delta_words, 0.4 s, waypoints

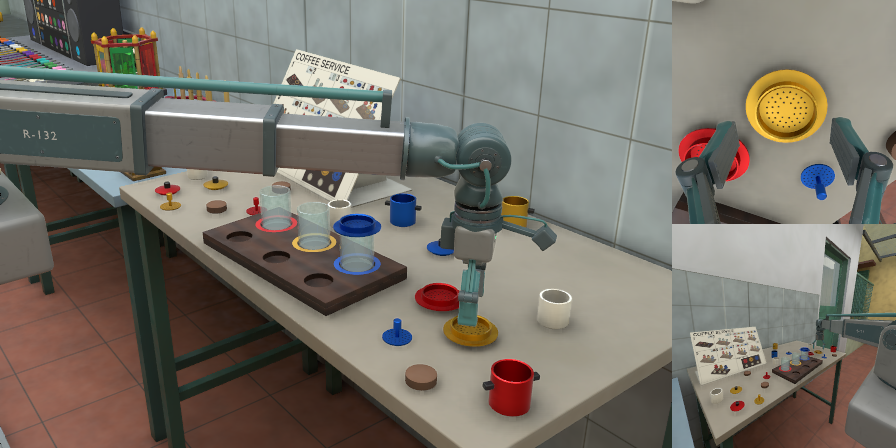R 186 535 911, 0 100 0, -29 0 -96, 75. Base. Camera 585, -1 41 91, 100 2 0

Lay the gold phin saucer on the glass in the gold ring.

R right 1 down 25 near 3 tipaway 0 B500500500
